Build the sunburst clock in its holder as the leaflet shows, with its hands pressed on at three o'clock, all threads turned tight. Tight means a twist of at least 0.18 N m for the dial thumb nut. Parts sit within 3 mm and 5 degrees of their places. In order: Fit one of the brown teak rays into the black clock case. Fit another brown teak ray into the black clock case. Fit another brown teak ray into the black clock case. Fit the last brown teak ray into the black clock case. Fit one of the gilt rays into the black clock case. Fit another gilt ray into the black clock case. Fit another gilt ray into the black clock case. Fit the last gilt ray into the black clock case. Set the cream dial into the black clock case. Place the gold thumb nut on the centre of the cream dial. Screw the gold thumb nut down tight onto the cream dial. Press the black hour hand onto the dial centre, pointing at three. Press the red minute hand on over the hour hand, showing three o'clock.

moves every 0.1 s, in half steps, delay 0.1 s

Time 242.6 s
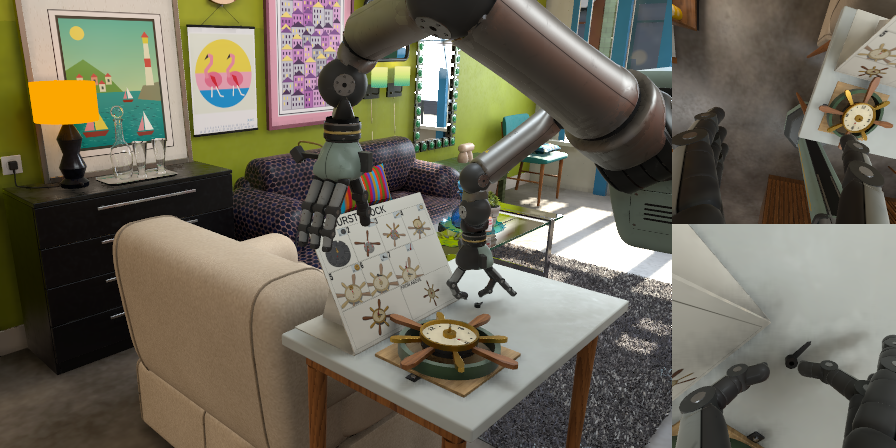C517 R588653600505600500598495521028t500476629i523602629m500522631r477599632e641534614 L502570486500600500557500582126t500576645i523426647m500426647r477426647e530484418

R510522498502502500500r500504496
R510526498r500502498
R508522496500502500500
R506514498
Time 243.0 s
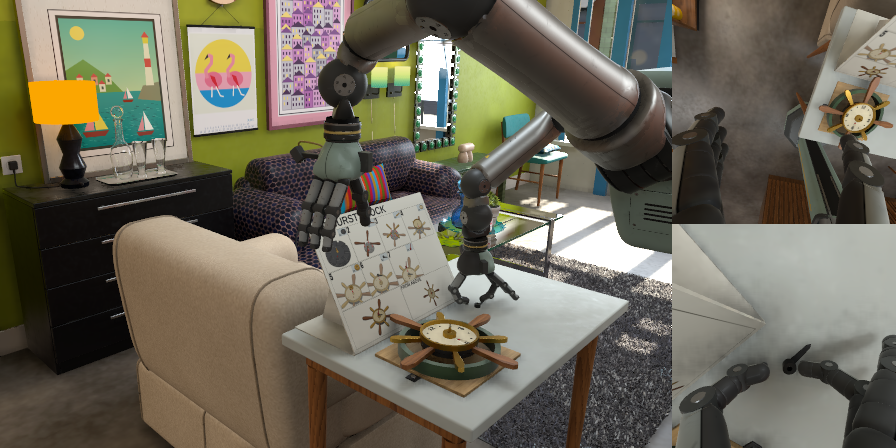C517 R589657599505600501598495520028t500476629i523602629m500522631r477602629e640537613 L502570486500600500557500582126t500576645i523426647m500426647r477426647e530484418

R504506500
R504504500
hold
hold
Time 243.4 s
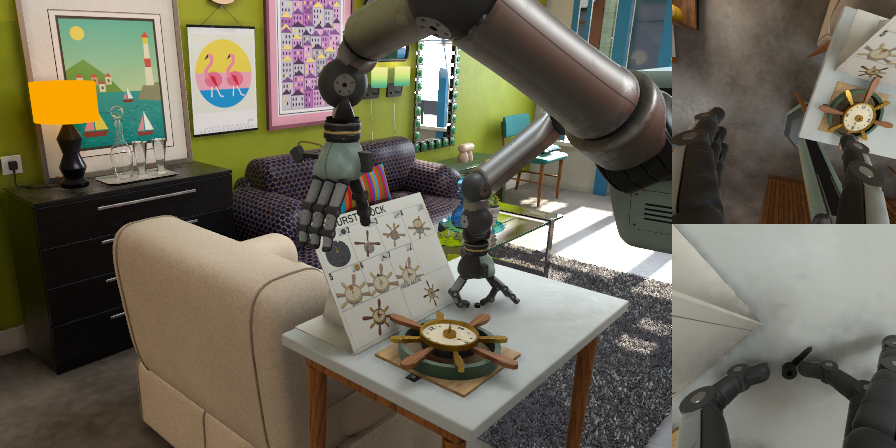C517 R589659599505600501598495519028t500476628i523602629m500522630r477603629e640538613 L503570486500600500557500582126t500576645i523426647m500426647r477426647e530484418

R504502500t500501500m500498500
Rt500504500m500495500
hold
Rm500495500
Rt500503501m500495501
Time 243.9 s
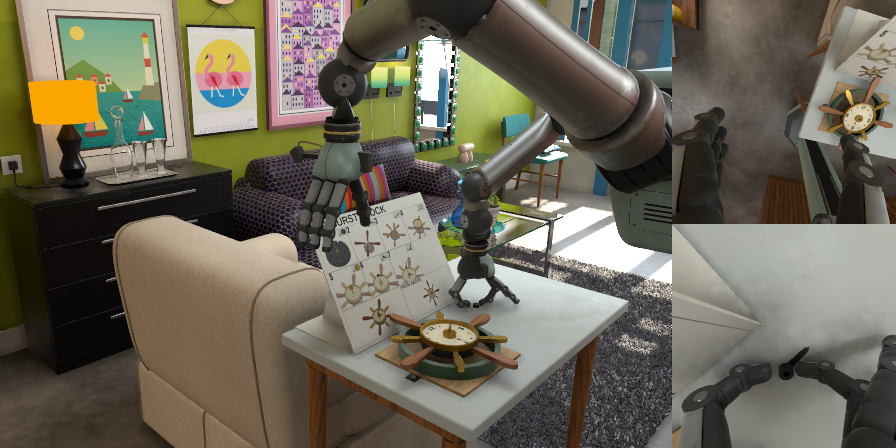C517 R589659599505600501598495519023t500479628i523602629m500519630r477603629e640538613 L502570486500600500557500582126t500576645i523426647m500426647r477426647e530484418

Rt500503501
Rm500496501
Rt500503500m500495500
Rt500504500m500495500
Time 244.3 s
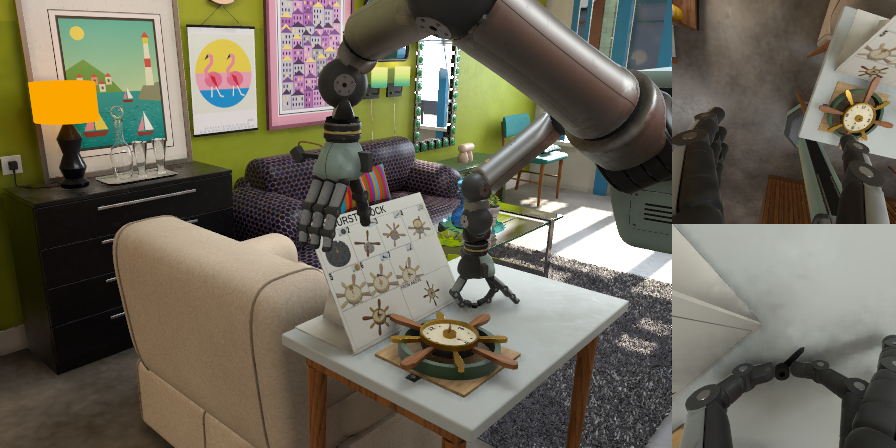C517 R589659599505600501598495519015t500481629i523602629m500514631r477603629e640538613 L502570486500600500557500582126t500576645i523426647m500426647r477426647e530484418

Rt500501500m500495500
Rt500499500m500498500
R504502500t500501499i500498502m500498498r500498502
R504500500i500494505r500494505
R504490500t500503499m500498499
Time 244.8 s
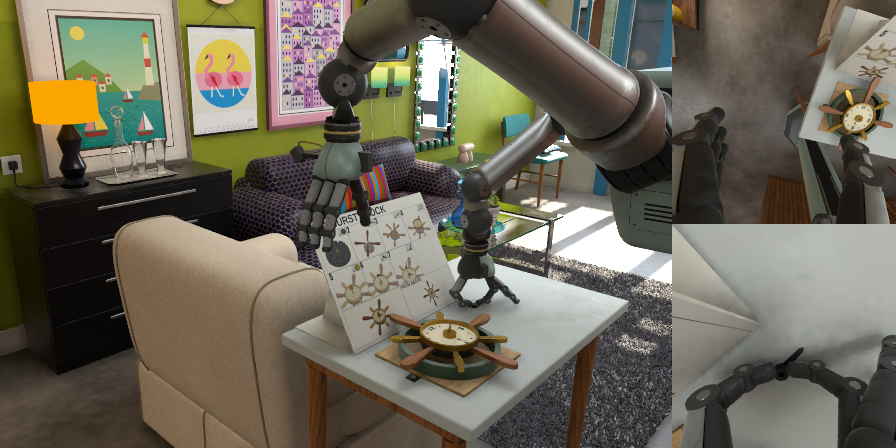C517 R590659599505600501598495519011t500482628i523602630m500510630r477602629e640538613 L502570486500600500557500582126t500576645i523426647m500426647r477426647e530484418

R502478498i500495504m500498500r500494505
R496458486500502500500i500495504m500498500r500494505
R490444468500504500500t500501500i500495504m500498500r500494504
R475440440500506500500t500502501i500506495m500499501r500506494
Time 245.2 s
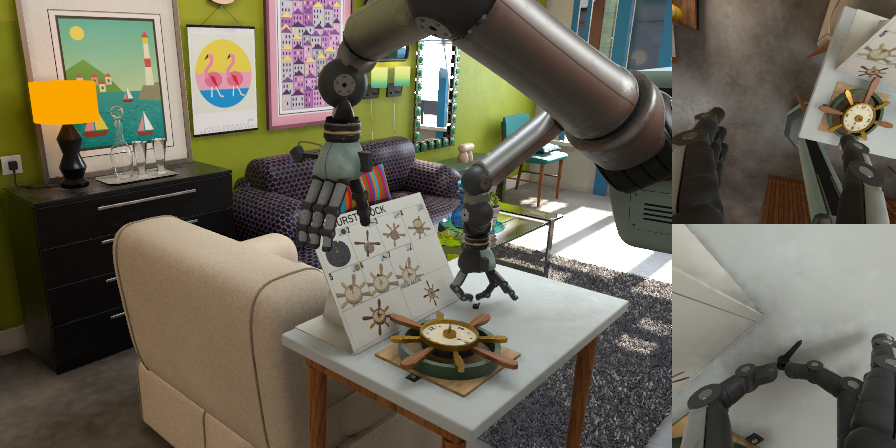C517 R589652597505600501598495518006t500485628i523595635m500508629r477595635e641536614 L502570486500600500557500582126t500576645i523426647m500426647r477426647e530484418

R463444416500508500500t500505501i500508493m500497501
R457454401500510500500m500497501
R457466403500508500500t500505501
R475484442t500505500r500502499
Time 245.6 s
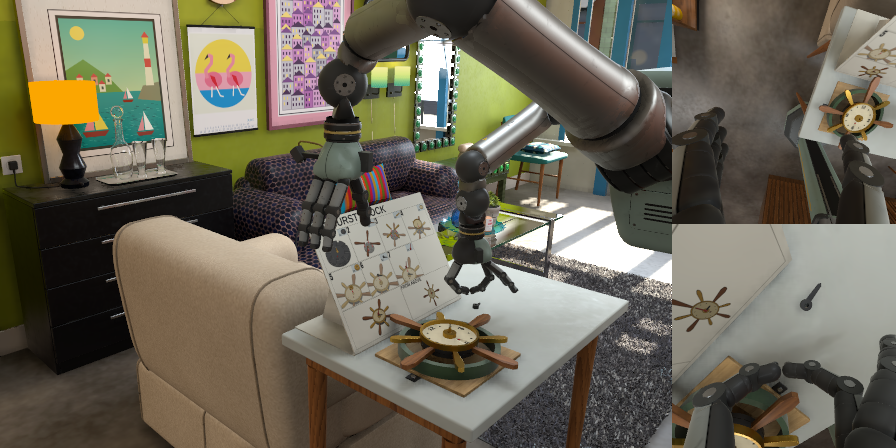C517 R582642581505600501599495513001t500488629i523601630m500506630r477601630e633531610 L503570486500600500557500582126t500576645i523426647m500426647r477426647e530484418

Rt500505500m500499500
Rt500500499
Rt500501498i500497503m500496498r500496503
Rt500501498i500496504r500494505
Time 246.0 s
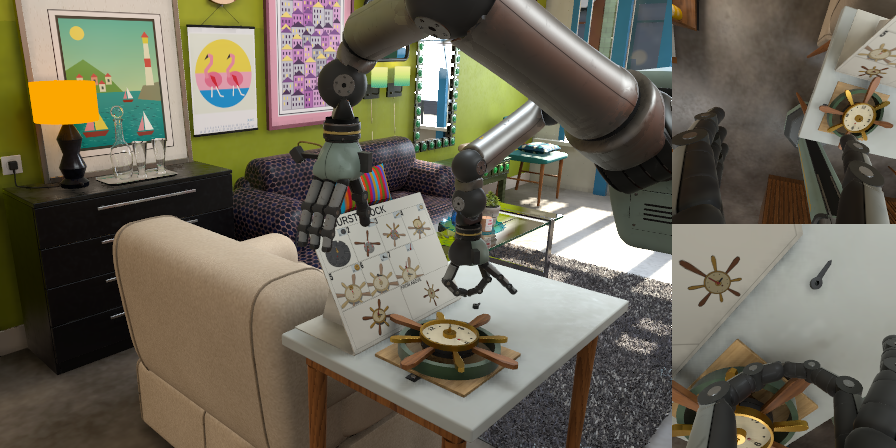C517 R578640574505600501599495511000t500491630i523602629m500506631r477603629e628531607 L502571486500600500557500582126t500576645i523426647m500426647r477426647e530484418

Ri500495504r500494505
R502496498i500494504
R502486500t500499500i500497502m500501499r500499501
R504476504t500492500i500503498m500510500r500503498
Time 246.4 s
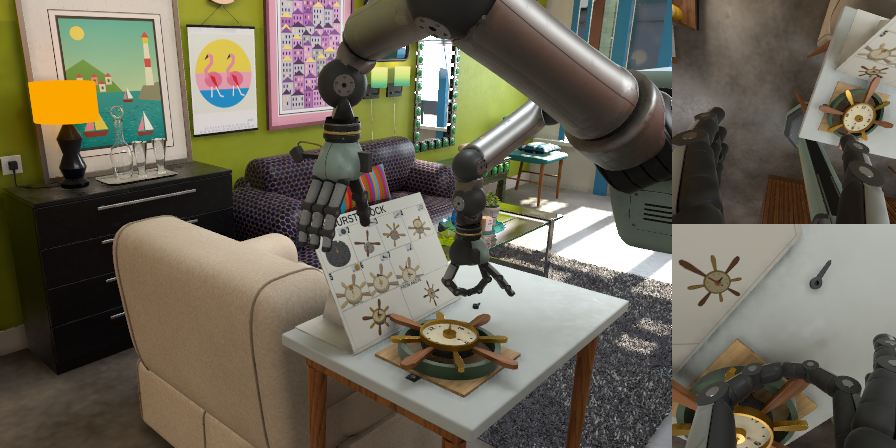C517 R578640574505600500599495511000t500490629i523596634m500505631r477597634e628531607 L502571486500600500557500582126t500576645i523426647m500426647r477426647e530484418

R514484520500494500500t500487500i500506496m500516500r500505496
R527500542500488500500t500487501i500506496m500515501r500505496
R539516567500488500500t500491500m500510500
R549528587500492500500t500495500m500505500r500502498
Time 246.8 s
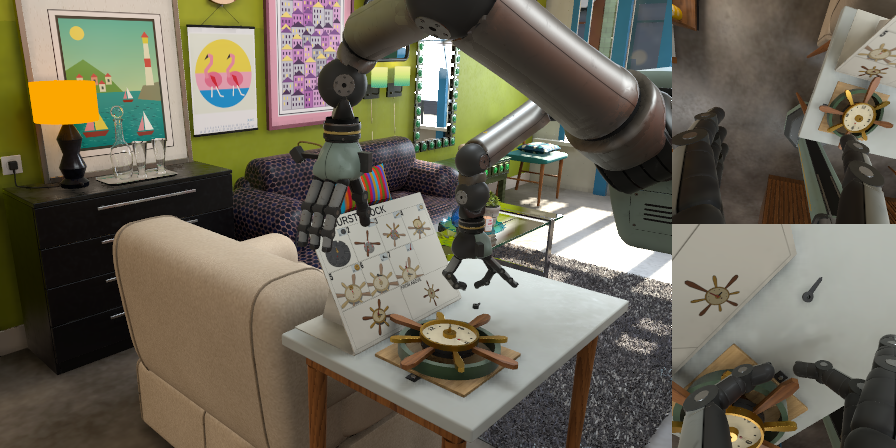C517 R580638578505600501599495516018t500481629i523601631m500517630r477601631e632529610 L502570486500600500557500582126t500576645i523426647m500426647r477426647e530484418

R545544579500494500500t500498500
R531554560500494500500
R516550536r500502498
R506536516500498502500
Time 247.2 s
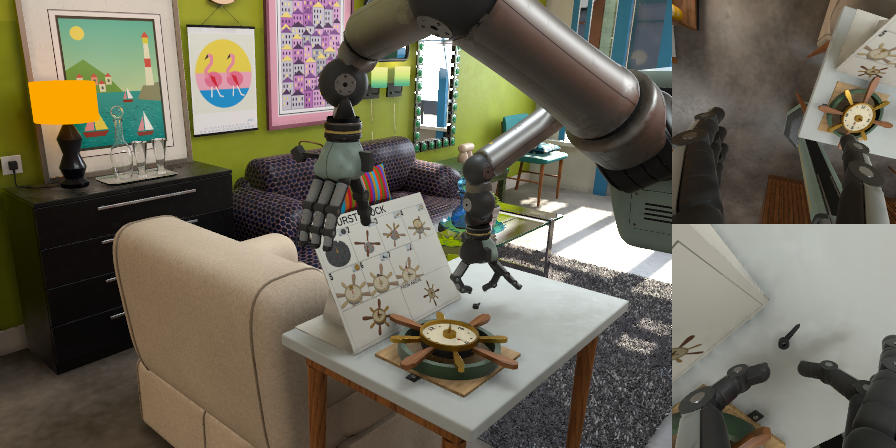C517 R589648596505600501597495522028t500476629i523602629m500522631r477601631e642533615 L503570486500600500557500582126t500576645i523426647m500426647r477426647e530484418

R502518502
R504508498
hold
hold
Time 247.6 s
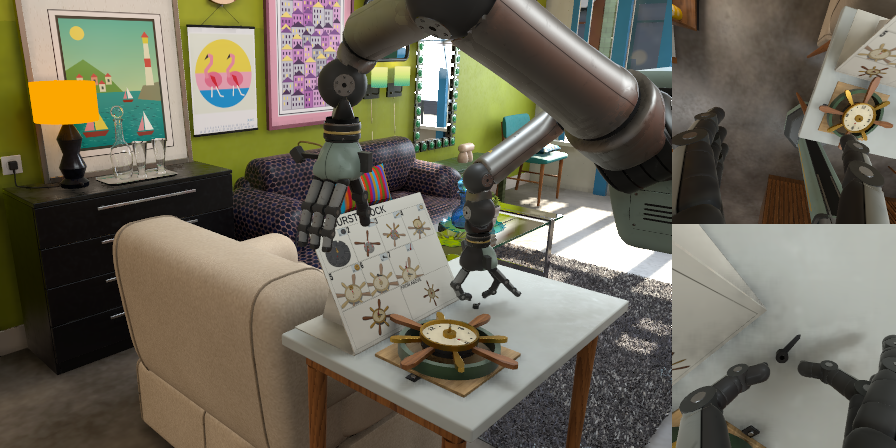C517 R590652597505600501597495522028t500476629i523602629m500522631r477601631e643536615 L502570486500600500557500582126t500576645i523426647m500426647r477426647e530484418

hold
R500512500500498500500
R500524500
R500526500
R500524498
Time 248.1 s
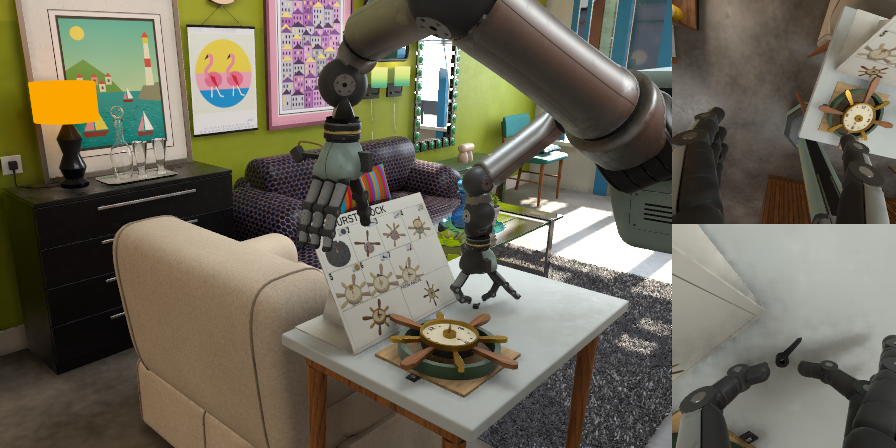C517 R590655597505600501597495523028t500476629i523602629m500522631r477601631e642538614 L502570486500600500557500582126t500576645i523426647m500426647r477426647e530484418

R502516498 L504498500
R504506500
hold
R504502500
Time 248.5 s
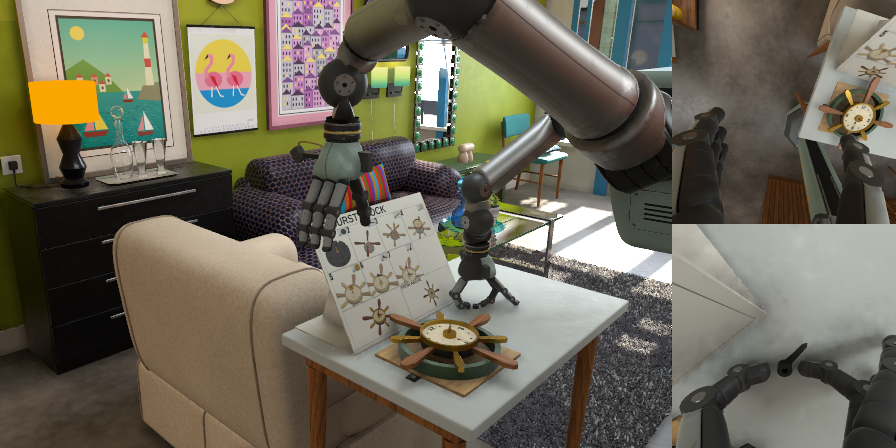C517 R589659597505600501597495523028t500477629i523602629m500522631r477601631e641540613 L503570486500600500557500582126t500576645i523426647m500426647r477426647e530484418

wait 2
Rt500503501m500497500r500502498
R504500500t500504501m500495500
hold
Rt500504500m500495500r500502498
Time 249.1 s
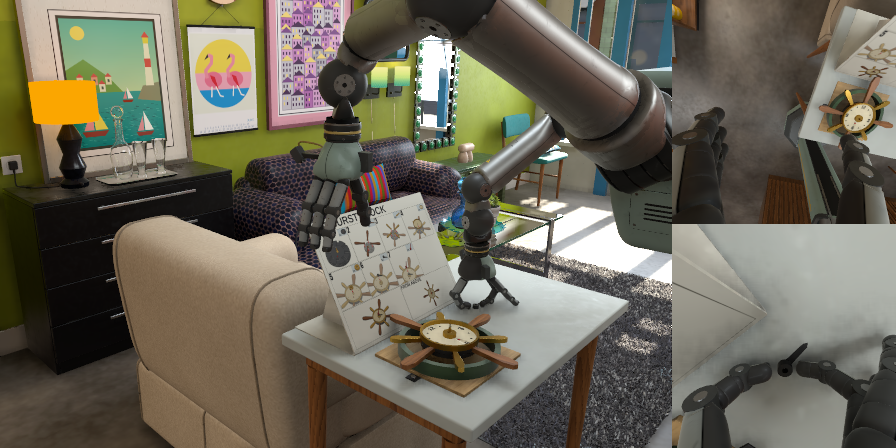C517 R589659597504600501597495523022t500479629i523602629m500519631r477601631e641540613 L503570486500600500557500582126t500576645i523426647m500426647r477426647e530484418

Rt500503500m500495500
Rt500503500m500495500
Rt500503500m500495500
Rt500501500m500498500
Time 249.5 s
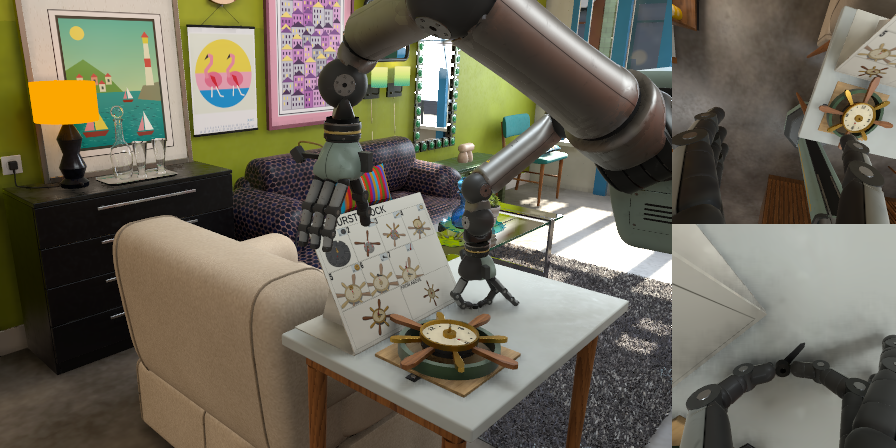C517 R589659597505600501597495523014t500482629i523602629m500514631r477600631e641540613 L503570486500600500557500582126t500576645i523426647m500426647r477426647e530484418

Rt500500499i500498502m500497498r500501499
Ri500495504r500499501
Rt500502499i500494505m500496498r500498502
Rt500502500i500494505r500498502
